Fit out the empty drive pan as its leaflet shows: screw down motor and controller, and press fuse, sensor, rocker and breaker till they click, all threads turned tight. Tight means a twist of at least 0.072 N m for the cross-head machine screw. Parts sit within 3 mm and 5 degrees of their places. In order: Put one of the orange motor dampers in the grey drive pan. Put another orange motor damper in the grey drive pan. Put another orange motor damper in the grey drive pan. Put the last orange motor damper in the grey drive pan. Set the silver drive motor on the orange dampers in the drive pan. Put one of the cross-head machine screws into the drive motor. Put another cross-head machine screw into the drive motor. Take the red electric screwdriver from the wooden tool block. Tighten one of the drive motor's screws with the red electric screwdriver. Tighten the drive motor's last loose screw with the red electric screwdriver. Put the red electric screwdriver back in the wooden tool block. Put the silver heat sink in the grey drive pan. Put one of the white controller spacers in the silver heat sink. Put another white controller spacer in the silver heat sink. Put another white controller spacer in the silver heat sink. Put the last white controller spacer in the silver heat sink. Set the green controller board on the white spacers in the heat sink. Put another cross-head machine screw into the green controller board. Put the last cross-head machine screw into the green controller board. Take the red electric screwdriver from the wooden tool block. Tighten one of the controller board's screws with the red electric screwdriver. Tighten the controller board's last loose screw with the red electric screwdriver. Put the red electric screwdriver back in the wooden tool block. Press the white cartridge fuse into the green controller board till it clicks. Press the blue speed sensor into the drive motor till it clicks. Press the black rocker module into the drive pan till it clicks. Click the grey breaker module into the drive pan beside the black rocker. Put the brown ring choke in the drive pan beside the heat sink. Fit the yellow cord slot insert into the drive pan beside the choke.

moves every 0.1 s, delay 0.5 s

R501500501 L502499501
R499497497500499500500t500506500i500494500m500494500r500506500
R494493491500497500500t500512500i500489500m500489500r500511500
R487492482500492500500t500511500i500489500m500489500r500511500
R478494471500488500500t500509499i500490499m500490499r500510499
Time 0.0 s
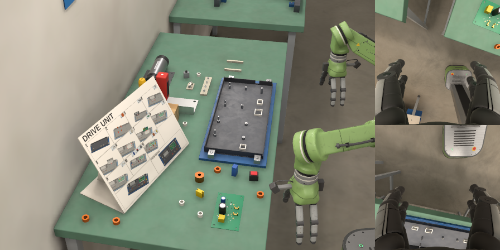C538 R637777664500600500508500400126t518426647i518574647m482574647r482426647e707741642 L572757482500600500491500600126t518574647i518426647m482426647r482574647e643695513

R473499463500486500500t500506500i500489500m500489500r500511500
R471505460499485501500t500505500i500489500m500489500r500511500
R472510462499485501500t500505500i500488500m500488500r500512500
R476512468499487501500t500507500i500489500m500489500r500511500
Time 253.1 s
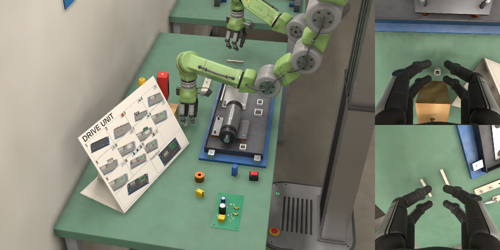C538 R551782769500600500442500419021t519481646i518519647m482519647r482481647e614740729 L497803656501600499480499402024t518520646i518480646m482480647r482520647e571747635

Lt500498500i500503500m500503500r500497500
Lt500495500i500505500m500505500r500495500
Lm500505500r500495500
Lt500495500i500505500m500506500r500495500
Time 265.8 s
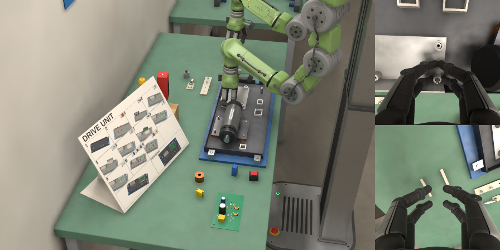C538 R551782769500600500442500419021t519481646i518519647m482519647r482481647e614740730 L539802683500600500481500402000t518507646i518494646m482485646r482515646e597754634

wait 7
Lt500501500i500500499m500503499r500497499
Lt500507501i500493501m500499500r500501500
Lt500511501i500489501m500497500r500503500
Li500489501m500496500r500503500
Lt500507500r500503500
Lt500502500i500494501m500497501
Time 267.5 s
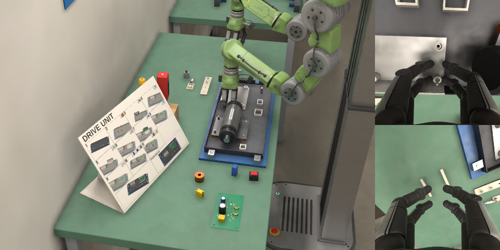C538 R551782769500600500442500419021t519481646i518519647m482519647r482481647e614740730 L539803683500600500481500402018t518518647i518484646m482483646r482518646e597754634

hold
L501494500
L500486500500501500500t500503500i500494501m500494501r500503500
L495477498500505501500t500505500r500505500
L488472493500509502500i500498500m500497500
L477473482501515502500
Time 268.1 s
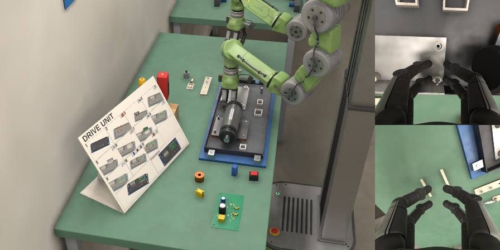C538 R551782769500600500442500419021t519481646i518519647m482519647r482481647e614740730 L539803683500600500481500402021t518519647i518481646m482482646r482519646e597754634

L469478471501519502500
L468486461500517502500
L472494454499512502500
L478500450
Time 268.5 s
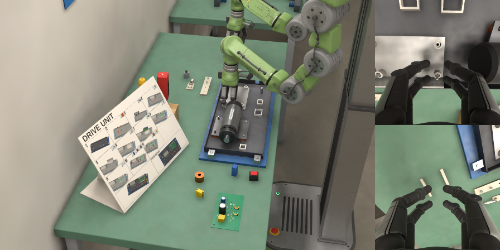C538 R551782769500600500442500419021t519481646i518519647m482519647r482481647e614740730 L537794682498600500474500403031t518523647i518476647m482476647r482523646e595752635

L482502448499501502500
L486504447500497502500
L488505447500495502500
L489504446500493502500
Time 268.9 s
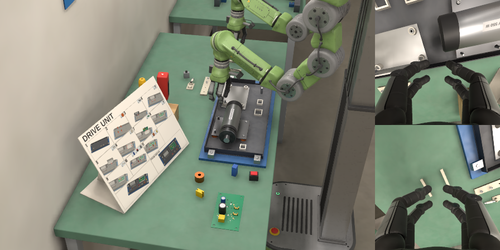C538 R551782769500600500442500419021t519481646i518519647m482519647r482481647e614740730 L523788666496600502452500412031t518524647i518476647m482476647r482524646e591749633

L490503446500491502500
L492503446500490503500
L494503446501489503500
L495502445501487503500
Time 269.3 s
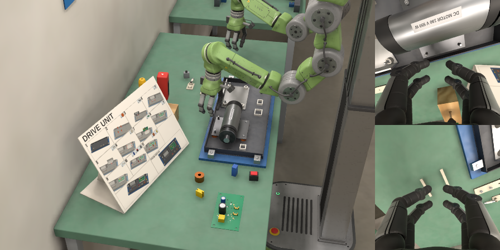C538 R551782769500600500442500419021t519481646i518519647m482519647r482481647e614740730 L517789647495600503453500412031t518524647i518476647m482476647r482524646e592750628

L496501444501487503500
L498501445501487503500
L500501445501486503500
L502500445500485503500
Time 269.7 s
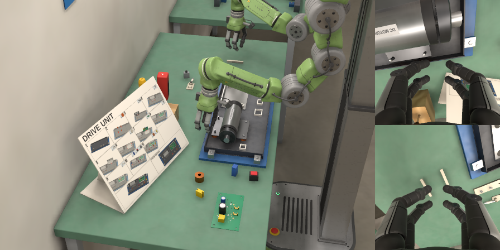C538 R551782769500600500442500419021t519481646i518519647m482519647r482481647e614740730 L513790623491600503465500406031t518524647i518476647m482476647r482524646e592750624

L504500446500484503500
L506500446500483504500
L508501446499483504500
L510501447499483503500
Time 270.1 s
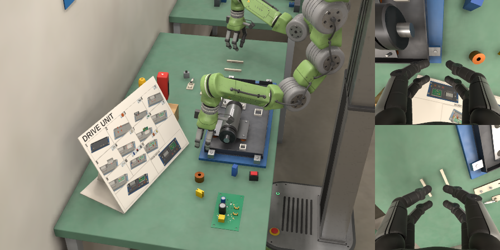C538 R551782769500600500442500419021t519481646i518519647m482519647r482481647e614740730 L511791596486599504486502401031t518524647i518476647m482476647r482524646e590750618

L511501448499482502500
L512501448498481502500
L513502449498481501500
L512502453497481500500
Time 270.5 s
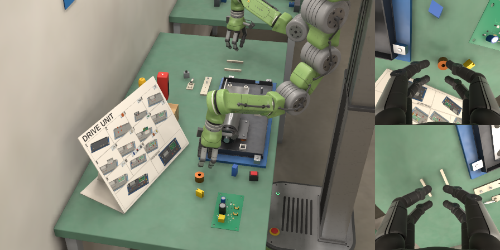C538 R551782769500600500442500419021t519481646i518519647m482519647r482481647e614740730 L513792575481598502508503400031t518524647i518476647m482476647r482524646e588750612

L510502460497483500500
L507501472498488500500
L504501483499492500500
L502500492
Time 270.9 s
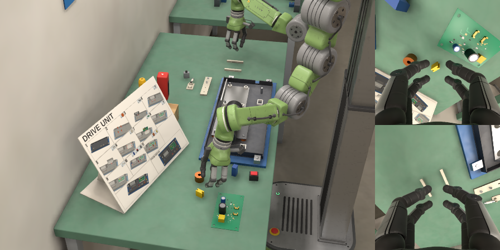C538 R551782769500600500442500419021t519481646i518519647m482519647r482481647e614740730 L517792552478598495534503406031t518524647i518476647m482476647r482524646e586749604

L501499498499499500500
hold
hold
hold
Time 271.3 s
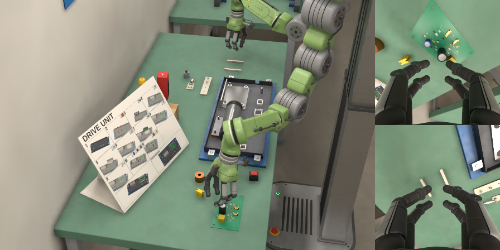C538 R551782769500600500442500419021t519481646i518519647m482519647r482481647e614740730 L521794536480597489553501415031t518524647i518476647m482476647r482524646e584747599

hold
hold
L501499502
hold
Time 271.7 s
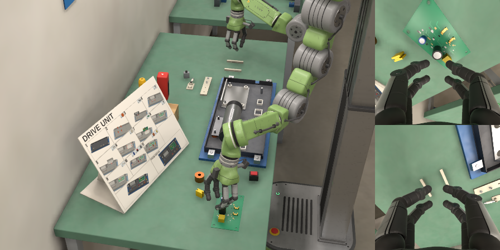C538 R551782769500600500442500419021t519481646i518519647m482519647r482481647e614740730 L521794534481597487555500417031t518524647i518476647m482476647r482524646e584747598

hold
hold
hold
L501499501
hold
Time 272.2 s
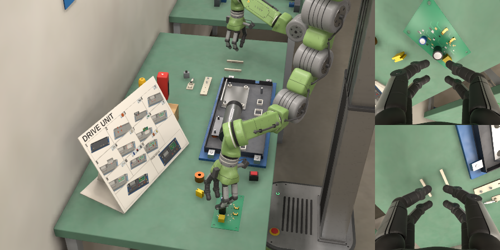C538 R551782769500600500442500419021t519481646i518519647m482519647r482481647e614740730 L521794535481597487555500417031t518524647i518476647m482476647r482524646e584747599

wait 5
L502505501
L503512501
L503516501
L502517500
L501514501
L501509501
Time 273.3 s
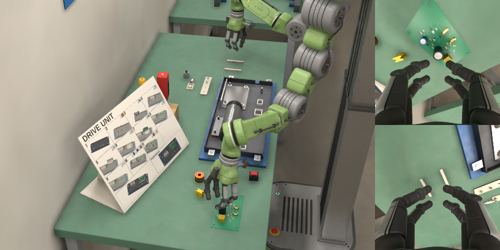C538 R551782769500600500442500419021t519481646i518519647m482519647r482481647e614740730 L521796535481597488555500417031t518524647i518476647m482476647r482524646e584748599

L501504501
hold
hold
Lt500497500i500504499m500504499r500498500
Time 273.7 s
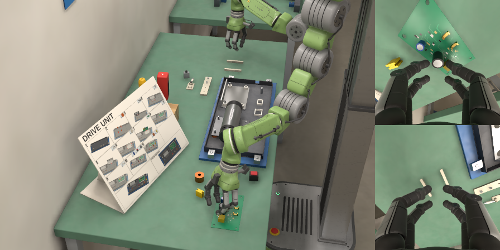C538 R551782769500600500442500419021t519481646i518519647m482519647r482481647e614740730 L521802535481597488555500417031t518524647i518476647m482476647r482524646e585749600

Lt500492500i500509499m500509499r500492500
Lt500488500i500512500m500512500r500489500
Lt500493500i500510500m500510500r500489500
Lt500488494i500518492m500515493r500485493
Lt500475486i500536478m500529481r500471482
Lt500467479i500544468m500534473r500466474
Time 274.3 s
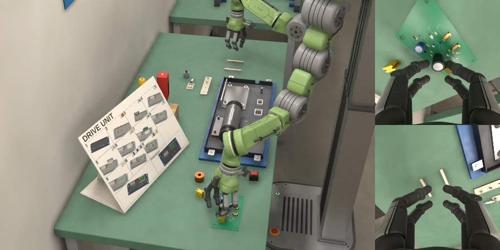C538 R551782769500600500442500419021t519481646i518519647m482519647r482481647e614740730 L521803535481597487555500417028t518522647i518478647m482478647r482523646e585749600

Lt500466479i500544468m500530477
Lr500470478
Li500545468m500529479r500470479
Lt500468481
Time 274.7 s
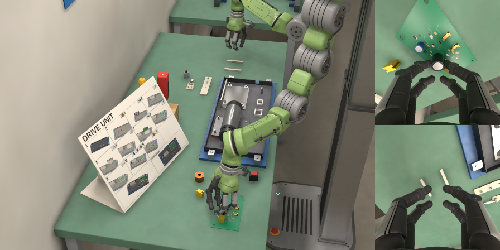C538 R551782769500600500442500419021t519481646i518519647m482519647r482481647e614740730 L521803535481597487555500417019t518518647i518483647m482494643r482507643e585749600

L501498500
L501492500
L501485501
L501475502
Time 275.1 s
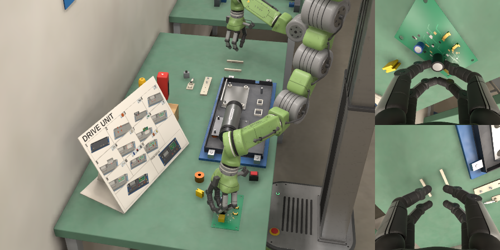C538 R551782769500600500442500419021t519481646i518519647m482519647r482481647e614740730 L521803535481597487555500416018t518516646i518483646m482496640r482505641e585749600

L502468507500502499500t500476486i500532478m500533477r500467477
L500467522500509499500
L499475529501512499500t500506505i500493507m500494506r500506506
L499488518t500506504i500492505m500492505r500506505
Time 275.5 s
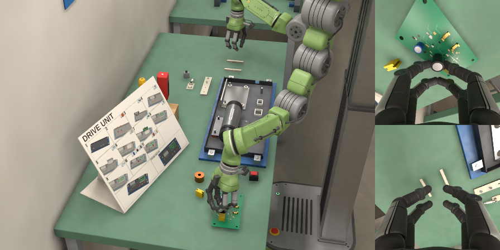C538 R551782769500600500442500419021t519481646i518519647m482519647r482481647e614740730 L521800535481597487555500417000t518506641i518497640m482496640r482505641e585749600

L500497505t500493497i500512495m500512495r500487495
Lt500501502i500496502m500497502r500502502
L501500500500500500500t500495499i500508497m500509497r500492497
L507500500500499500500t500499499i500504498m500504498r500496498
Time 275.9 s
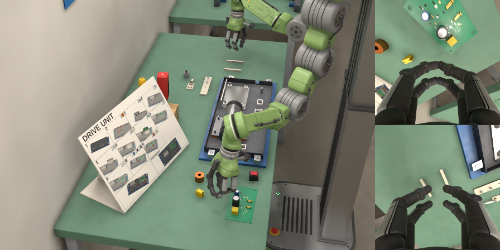C538 R551782769500600500442500419021t519481646i518519647m482519647r482481647e614740730 L521788542480597489546499411000t518507643i518496642m482495643r482506643e586748602

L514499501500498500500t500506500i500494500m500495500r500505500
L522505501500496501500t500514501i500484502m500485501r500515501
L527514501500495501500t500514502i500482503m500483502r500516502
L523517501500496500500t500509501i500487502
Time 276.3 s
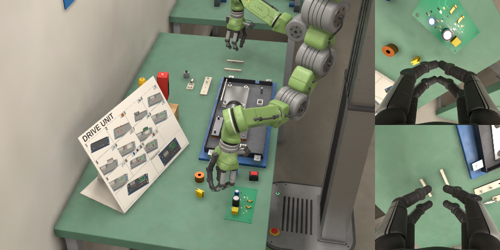C538 R551782769500600500442500419021t519481646i518519647m482519647r482481647e614740730 L521787544481598490545500411000t518508646i518495645m482494645r482506645e586748603

L514514500
L507508500500499500500
hold
hold
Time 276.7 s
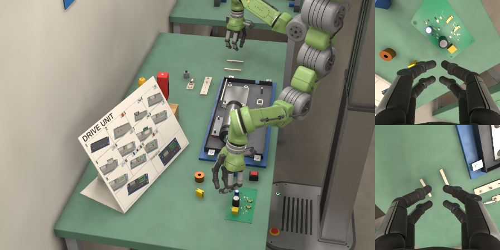C538 R551782769500600500442500419021t519481646i518519647m482519647r482481647e614740730 L529790544480597489550500413021t518520646i518483646m482483646r482518646e591750606

hold
hold
L502506500
L502513499500499500500
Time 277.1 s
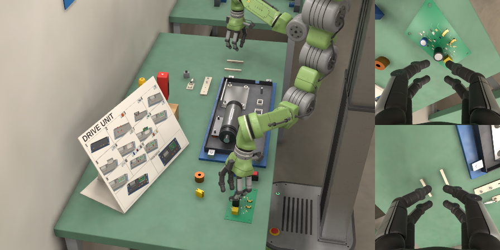C538 R551782769500600500442500419021t519481646i518519647m482519647r482481647e614740730 L533794544481597488552500414030t518523647i518477647m482477647r482523647e594751608

L502516499
L501516499
L501514500
L501509500
hold
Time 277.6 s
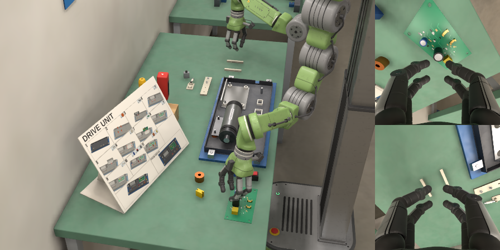C538 R551782769500600500442500419021t519481646i518519647m482519647r482481647e614740730 L533796544481597489552500415030t518523647i518477647m482477647r482523647e594752608

hold
hold
Lt500494500i500506500m500505500r500494500
Lt500489500i500512500m500511500r500489500
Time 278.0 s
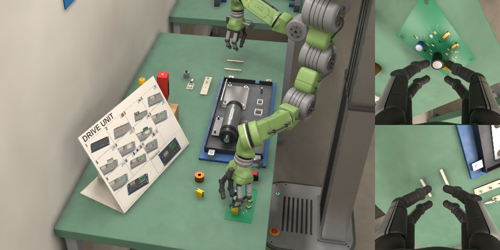C538 R551782769500600500442500419021t519481646i518519647m482519647r482481647e614740730 L533803543481597488552500415030t518523647i518477647m482477647r482523647e594753609

Lt500489500i500512500m500512500r500488500
Lt500494497i500510495m500509496r500491496
Lt500481490i500529484m500523487r500476486
Lt500470481i500544470m500535475r500465474
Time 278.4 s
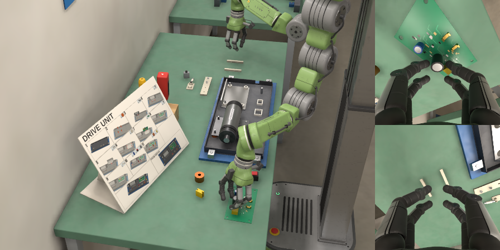C538 R551782769500600500442500419021t519481646i518519647m482519647r482481647e614740730 L533803543481597488552500415028t518522647i518478647m482477647r482522647e594753609

Lt500468480i500545469m500531477r500469477
Lt500468480i500545469m500530478
hold
Li500546468
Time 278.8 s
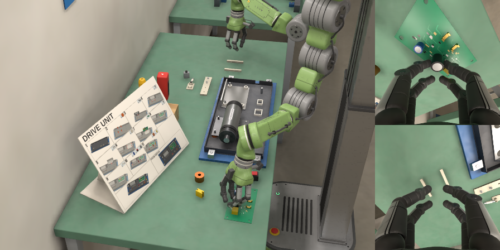C538 R551782769500600500442500419021t519481646i518519647m482519647r482481647e614740730 L533803543481597488552500415019t518517647i518482647m482493642r482506642e594753609

Lt500474486i500540476m500524485r500476485
L501496501t500480490i500533483m500517491r500484491
L501490500t500486494i500524489m500508496r500492496
L501481501i500523490m500508497r500492497
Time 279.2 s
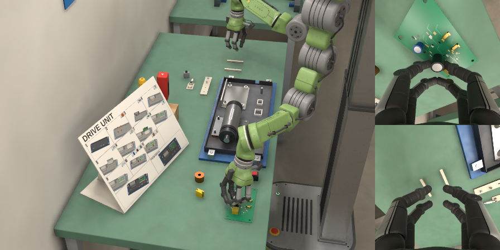C538 R551782769500600500442500419021t519481646i518519647m482519647r482481647e614740730 L533803543481597488552500415018t518516645i518482646m482495641r482504641e594753609

L501471501r500492496
L496467510t500483493i500525488m500511495r500489495
L489469524501501499500t500480491i500530485m500516491r500484491
L483473535501502498500t501476488i500534481m500520488r500480488
L480477540t501473486i500538477m500524485r500476485
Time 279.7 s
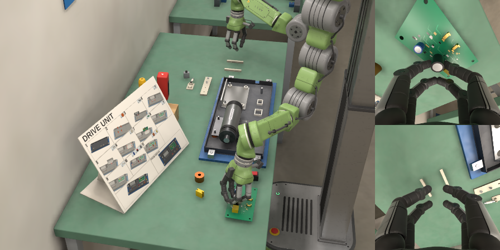C538 R551782769500600500442500419021t519481646i518519647m482519647r482481647e614740730 L533799543481597488552500415019t518517646i518482646m482494641r482505641e594752609

L480481543501502499500t500470483i500542473m500527481r500473481
L482483544501502499500t500467480i500545468m500531477r500470477
L483485544501501499500t500468481i500545469
L484488545501500499500m500530478
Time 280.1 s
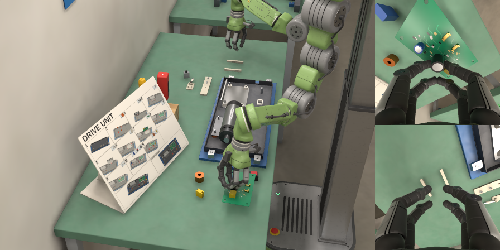C538 R551782769500600500442500419021t519481646i518519647m482519647r482481647e614740730 L529786552481598489551500414018t518517646i518483646m482494641r482505641e593750610

L484489546501500499500
L486490547501500499500
L489492547
L490493548502499500500
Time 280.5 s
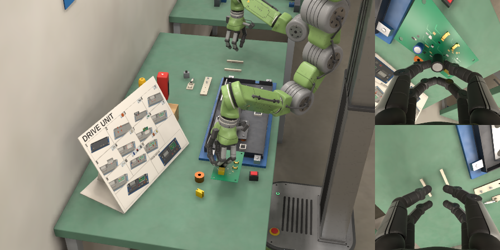C538 R551782769500600500442500419021t519481646i518519647m482519647r482481647e614740730 L520779571483598489550499413018t519516645i518483646m482495641r482504641e591749615

L493493548
L495493549
L498494549501499499500
L500495548
